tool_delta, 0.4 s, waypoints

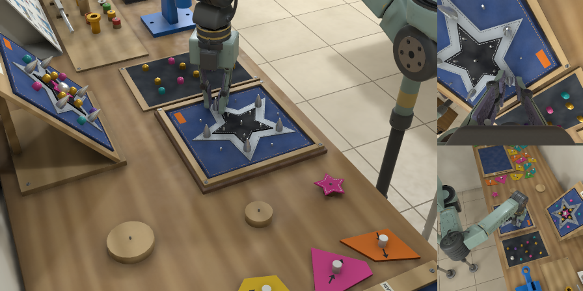R -17 648 897, 0 100 0, -97 0 24, 19. Base. Camera 681, -1 65 76, 100 2 0

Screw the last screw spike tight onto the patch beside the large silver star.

R500500499500500401500 B500500500
